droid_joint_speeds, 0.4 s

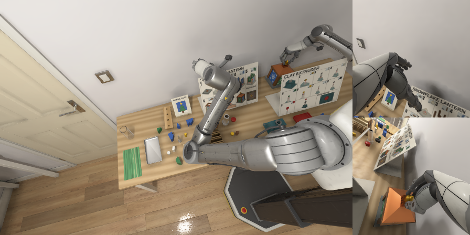R joints 31 45 -19 75 77 -72 -50, 673 -399 980, -1 -1 -100, 53 85 -1, 16, tips 15 32 134, 26 63 135, 6 64 134, -11 47 60. L joints 22 36 -17 138 15 -89 90, 607 223 1258, 45 -52 -72, -83 -55 -11, 104, tips 9 10 133, 25 -112 135, 7 -113 135, -11 -113 131. Torso joints 928. Base. Camera 32 500 1853, 52 -3 -86, -31 -94 -15

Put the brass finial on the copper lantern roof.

[-0.42, -0.31, 0.12, 0.63, -1.76, 0.21, 2.47, 0.99, 0.000, -0.003, 0.003, -0.001, 0.006, 0.002, 0.001, 0.004, 0.002, 0.000, 0.000, 0.000, 0.00, 0.00, 0.00, -0.01, 0.00, 0.01, 0.00, 0.00, 0.000, 0.000, 0.000, 0.000, 0.000, 0.000, 0.000, 0.000, 0.000, 0.000, 0.000, 0.000, 0.000, 0.000, 0.000, 0.002]
